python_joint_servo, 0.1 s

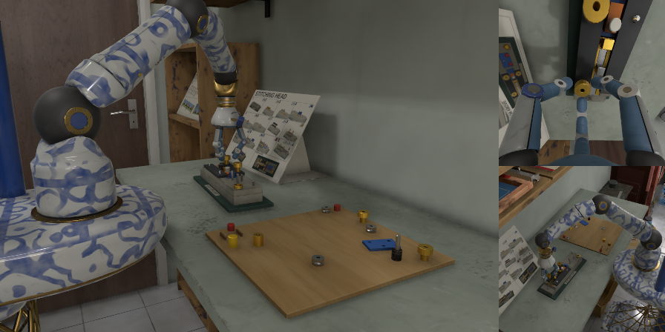R joints -16 49 34 77 -28 63 -100, 503 334 89, -2 1 -100, -90 44 2, 34, tips 0 -25 147, 22 12 147, -21 12 147. Torso joints 586. Base. Camera 39 -784 351, 42 87 -24, 90 -44 -1
arm.servo_j([-0.286, 0.863, 0.596, 1.340, -0.483, 1.095, -1.742])
arm.gripper.move(0.034)
arm.move_thumb(0.000, -0.025, 0.147)
arm.move_index(0.022, 0.012, 0.147)
arm.move_middle(-0.021, 0.012, 0.147)
torso.move(0.586)
base.move(0.000, 0.000, 0.000)

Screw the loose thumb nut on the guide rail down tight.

arm.servo_j([-0.238, 0.894, 0.690, 1.341, -0.568, 1.119, -2.150])
arm.gripper.move(0.033)
arm.move_thumb(0.000, -0.024, 0.147)
arm.move_index(0.020, 0.012, 0.147)
arm.move_middle(-0.020, 0.012, 0.147)
